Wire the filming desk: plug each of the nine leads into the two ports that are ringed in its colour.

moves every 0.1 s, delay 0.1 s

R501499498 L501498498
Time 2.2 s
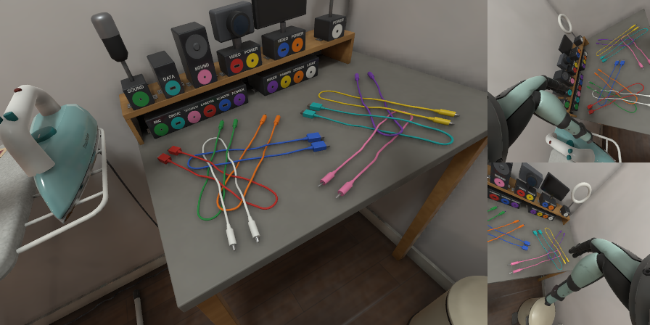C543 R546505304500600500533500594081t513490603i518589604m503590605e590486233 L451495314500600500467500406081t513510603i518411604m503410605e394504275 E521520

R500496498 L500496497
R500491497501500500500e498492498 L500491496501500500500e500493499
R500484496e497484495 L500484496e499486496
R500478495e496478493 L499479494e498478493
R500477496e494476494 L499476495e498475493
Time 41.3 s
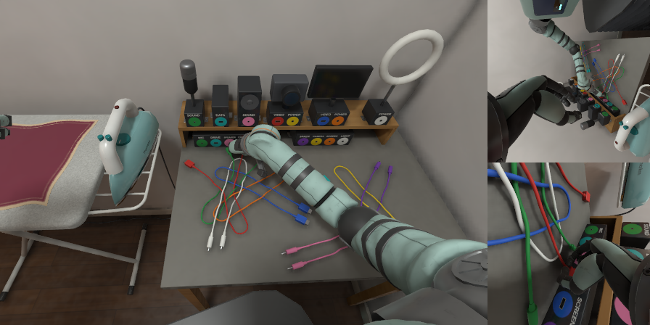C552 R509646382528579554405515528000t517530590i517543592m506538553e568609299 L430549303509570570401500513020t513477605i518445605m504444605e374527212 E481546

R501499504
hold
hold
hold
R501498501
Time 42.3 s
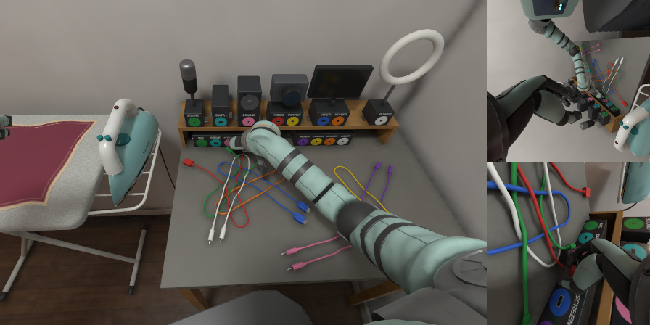C552 R509646383528580554405514528000t516530590i517543592m506538553e567608300 L430549303509570570401500513020t513477605i518445605m504444605e374527212 E481546

hold
Rt499504498i500497498
R501498499t498497500i499506500m500499504
Rt498491499i498516500m500500505
R501498499499499500500t498486500i497519500m500498507
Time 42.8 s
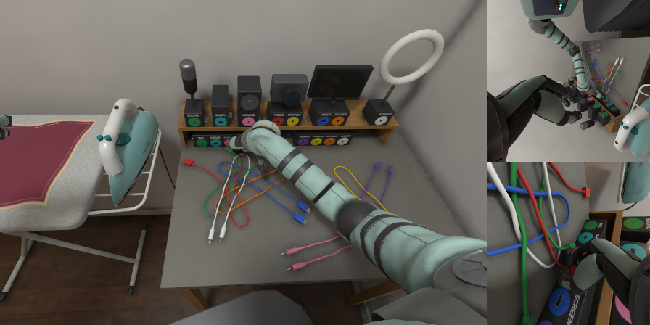C552 R509646383528579554405515528004t515527590i516549591m506537556e567608300 L430549303509570570401500513020t513477605i518445605m504444605e374527212 E481546

R502498496497494503500t499487501i498514500
R502498493494489506500t499489502m500499505
R502499490492485508500t500497500m500501503
R502498490491483509500
R502498491492485509500t500502499
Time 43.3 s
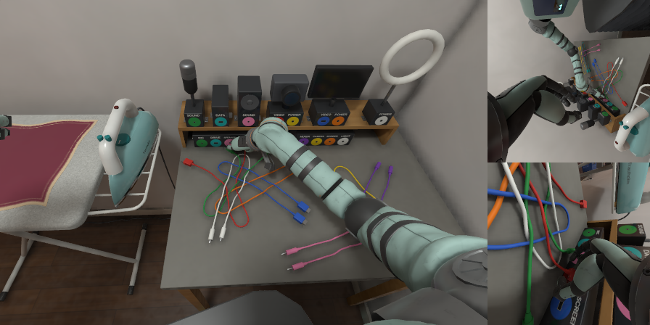C552 R509646380511586549401508509024t514514591i514563591m506536562e574605302 L430549303509570570401500513020t513477605i518445605m504444605e374527212 E481546

R501498494494489507500
R501498496
hold
R500499499
hold
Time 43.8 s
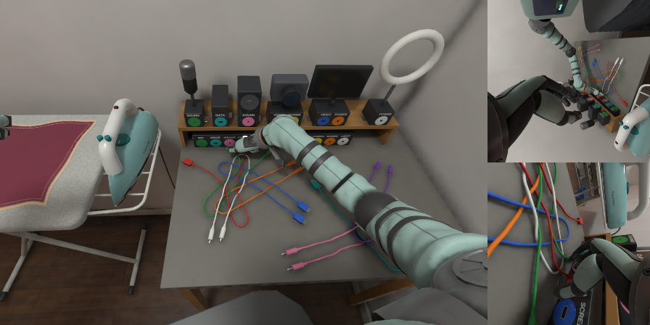C552 R509646378498590544400500496022t514515590i514563591m506537563e576604303 L430549303509570570401500513020t513477605i518445605m504444605e374527212 E481546

L501499500
L502499505500501500500
L504500513501503500500
L507501525503505500500
L509502535504507500500
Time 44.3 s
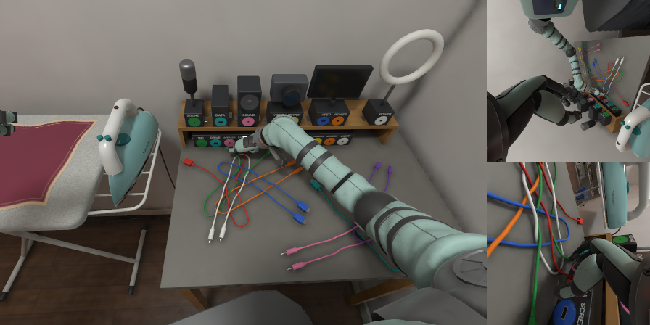C552 R509646378498590544400500496022t514515590i514563591m506537563e575604303 L431549309513569571401500517020t513477605i518445605m504444605e373531220 E481546

L510503542504508499500
L511504545505508499500
R501498499 L511504546505508499500
L511503546505509499500e516516549
L511503546505509499500e521514549
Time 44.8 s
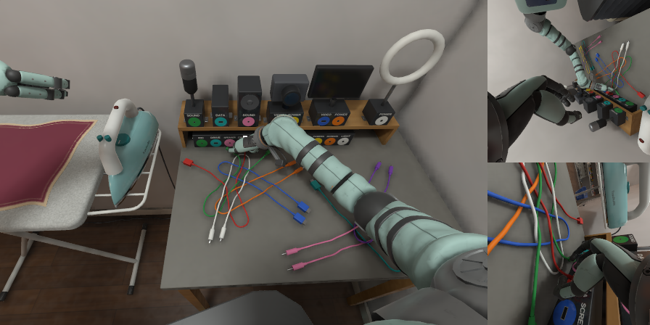C552 R509646378499590544400500496022t514515590i514563591m506537563e576604303 L436552331525564573405501532020t513477605i518445605m504444605e378541247 E481546

L512502546506508499500e526517549
L511503547506508498500e533523551
L510503547505508498500e540523549
L510503545505507498500e545515547
L509502539504507499500e548505541
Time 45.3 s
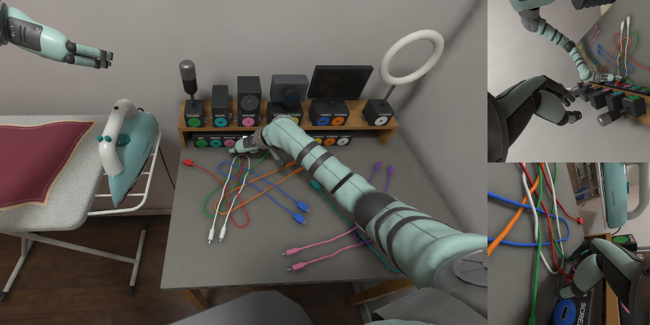C552 R509646377498590544400500496022t514515590i514563591m506537563e575604303 L443554358539557572412501548020t513477605i518445605m504444605e396551274 E481546

L507502527503505499500e540500530
L505501516502502499500e528497520
L502499507502500500500e515497511
hold
hold
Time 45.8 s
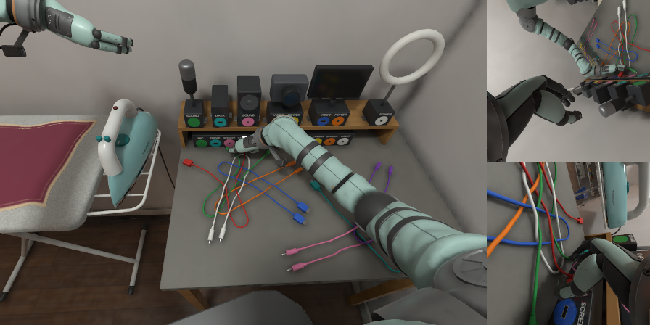C552 R509646377498590544400500496022t514515590i514563591m506537563e575604302 L446555369545553571416500554020t513477605i518445605m504444605e409550283 E481546

L499498498500500500500
hold
hold
L500499498
hold
L499499497
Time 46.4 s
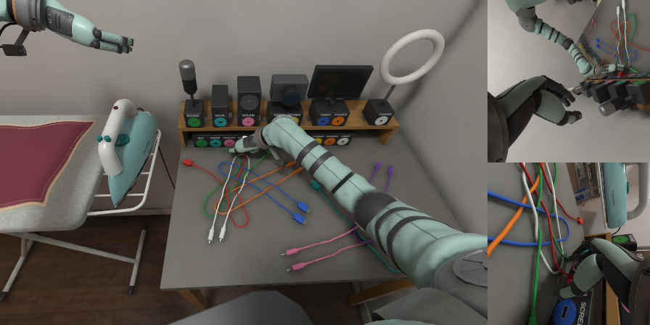C552 R509646377498590544400500496022t514515590i514563591m506537563e575604303 L445555369545553571416500554020t513477605i518445605m504444605e409550283 E481546

L498498497
hold
hold
hold
R501499501503499501500t500504500i500496500
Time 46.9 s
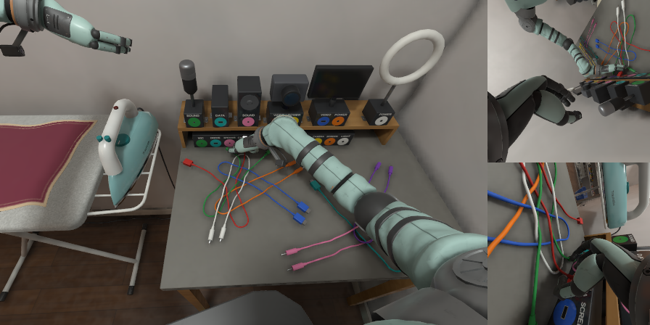C552 R509646378498590545400500496022t514515590i514563591m506537563e575604303 L445555369545553571416500554020t513477605i518445605m504444605e408550282 E481546

R501499502506500501500i500495500
R501500504510500502500
R501500506512500503500t501503500i501495500
R501499505511500502500
R501498504508500501500t500502500 L500499498
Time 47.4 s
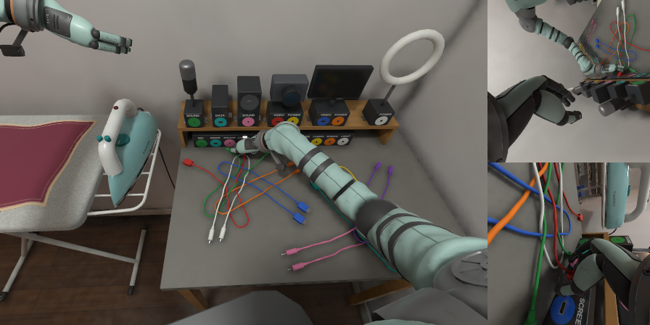C552 R509646381495581558400497495014t514520590i515556592m506537563e576607299 L445555369545553571416500554020t513477605i518445605m504444605e408550282 E481546

R501499502504500501500t500503500i500499500
Rt500502500
Rt500501499i500497499m500500499
Rt500501500i499500500
Ri500501500
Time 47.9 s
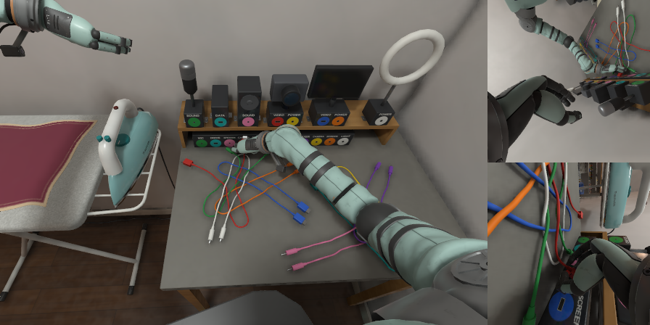C552 R509646382494579561400497495010t514523590i515555591m506537562e576607298 L445555369545553571416500554020t513477605i518445605m504444605e408550282 E481546

hold
R499498498
R498498498
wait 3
Rt500505500i500495500
hold
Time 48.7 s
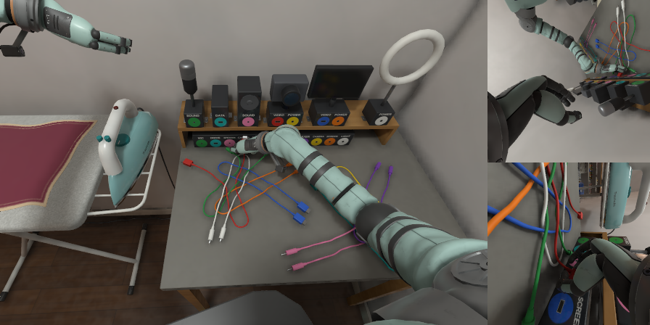C552 R509646381494579561400497495010t514524590i515556591m506537562e576607298 L445555369545553571416500554020t513477605i518445605m504444605e408550282 E481546

hold
Ri500495500
hold
Rt500501500i500495500
Rt500502500i500495500
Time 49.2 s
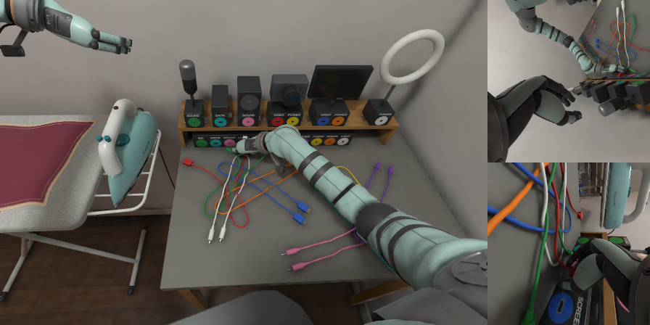C552 R509646381494579561400497495001t514529590i515548592m506536562e576607298 L445555369545553571416500554020t513477605i518445605m504444605e408550282 E481546

Rt500503500i500495500
Rt500504500
Rt500502499i500498499
R500498498t501502498i501497498m500500498
R500498497t501502498
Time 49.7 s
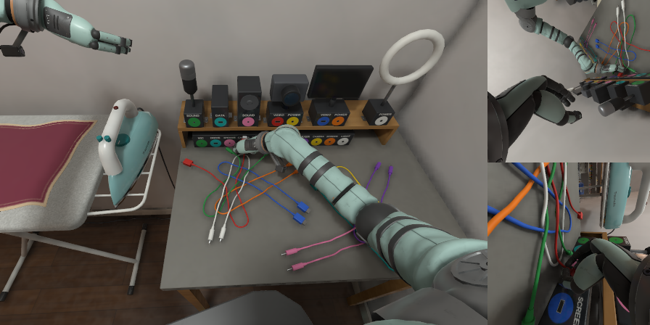C552 R509646381494579561400497495000t514530591i516545592m506536561e576607298 L445555369545553571416500554020t513477605i518445605m504444605e408550282 E481546

R500498495m500500498
R500498492499500500500m500500498
R499498491496500500500
R499498491493500500500
R500498491491500500500e496497505
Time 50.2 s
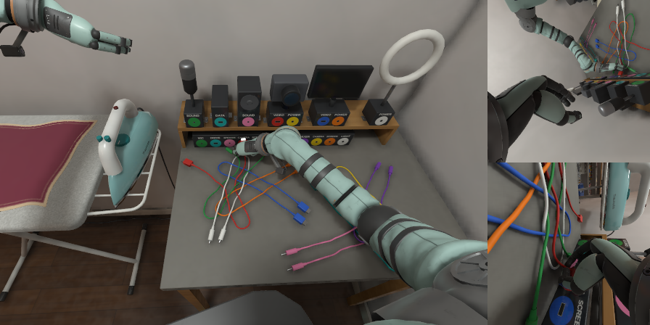C552 R509646378494581558400496495000t515530590i516544592m506537559e577608298 L445555369545553571416500554020t513477605i518445605m504444605e408550282 E481546

R500497491489500499500e496496506
R499497492490500499500
R499498494492499499500
R500498496494499500500
hold
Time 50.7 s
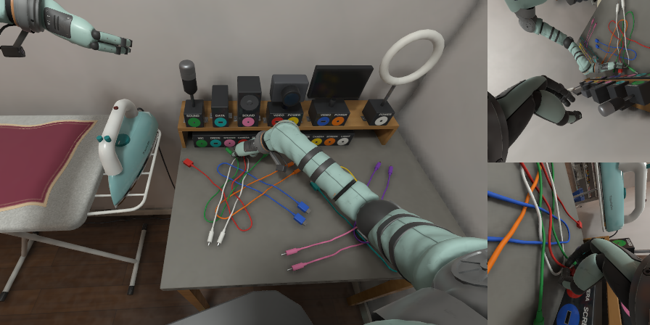C552 R508646374495590543400497495000t515530590i516544592m506537559e577606300 L445555369545553571416500554020t513477605i518445605m504444605e408550282 E481546

hold
R500498498
hold
hold
hold
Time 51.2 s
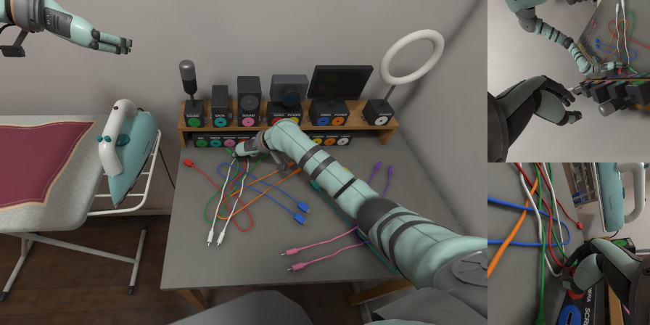C552 R508646374495591542400496495000t515530590i516544592m506537559e577606300 L445555369545553571416500554020t513477605i518445605m504444605e408550282 E481546

R500500499503501500500
R500501499507501500500
R500503498510500501500i500498499
R500505498512500501500t500502500
R500504498511500500500m500500501
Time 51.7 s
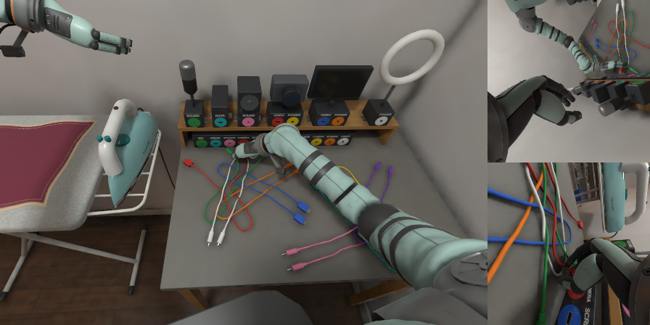C552 R508648374494584554400496495000t515530590i516544592m506536559e578609296 L445555369545553571416500554020t513477605i518445605m504444605e408550282 E481546

R500502499508500500500
hold
R500499499502501500500
hold
R500498499500500500500
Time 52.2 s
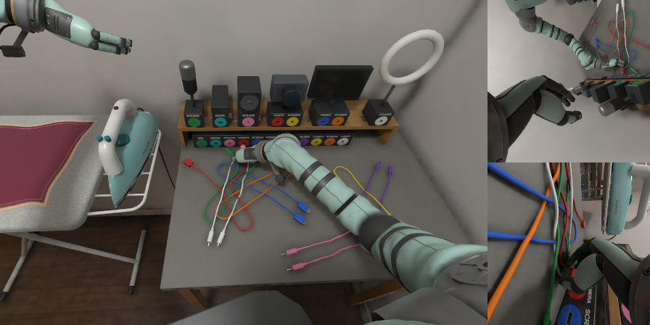C552 R508649374495580560400497496000t514530591i516544592m506536559e578611293 L445555369545553571416500554020t513477605i518445605m504444605e408550283 E481546

hold
hold
R500497499494500500500t500503499
R500495500487501500500t501505497i501495497m500500499
R500493500481501500500t501506497i501494496m500500497
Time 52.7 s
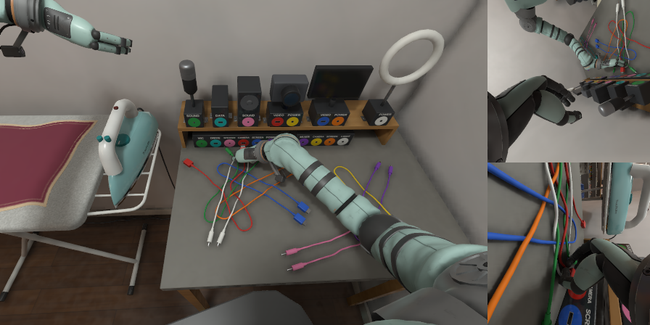C552 R508649374495584555400496496000t514530591i516544592m506536559e577609296 L445555369545553571416500554020t513477605i518445605m504444605e408550283 E481546

R500492500478502500500
R500492501480502500500m500500497
R500493500484501500500m500500497
R500496499491500500500
hold
